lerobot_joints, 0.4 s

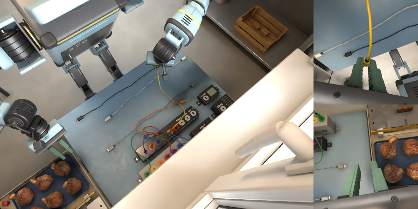R joints 151 80 -115 134 71 -68 53, 476 -335 197, 57 6 -82, 10 -99 0, 22. L joints 136 39 -107 118 115 -90 34, 373 180 144, -32 12 -94, -63 -76 12, 12. Torso joints 375. Base. Camera 780 -191 991, -28 27 -92, 64 77 3
{"right_j1.pos": 150.9, "right_j2.pos": 79.8, "right_j3.pos": -115.0, "right_j4.pos": 134.2, "right_j5.pos": 71.0, "right_j6.pos": -67.9, "right_j7.pos": 52.7, "right_grip.pos": 20, "left_j1.pos": 135.7, "left_j2.pos": 39.4, "left_j3.pos": -106.6, "left_j4.pos": 118.0, "left_j5.pos": 114.6, "left_j6.pos": -90.4, "left_j7.pos": 33.6, "left_grip.pos": 11, "t1.pos": 375.2, "forward.pos": 0.0, "left.pos": 0.0, "turn_left.pos": 0.0}

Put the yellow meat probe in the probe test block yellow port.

{"right_j1.pos": 151.1, "right_j2.pos": 79.8, "right_j3.pos": -114.9, "right_j4.pos": 134.2, "right_j5.pos": 71.2, "right_j6.pos": -68.0, "right_j7.pos": 52.6, "right_grip.pos": 20, "left_j1.pos": 137.4, "left_j2.pos": 32.2, "left_j3.pos": -98.7, "left_j4.pos": 108.3, "left_j5.pos": 111.0, "left_j6.pos": -84.7, "left_j7.pos": 23.3, "left_grip.pos": 0, "t1.pos": 373.9, "forward.pos": 0.1, "left.pos": 0.0, "turn_left.pos": 0.0}
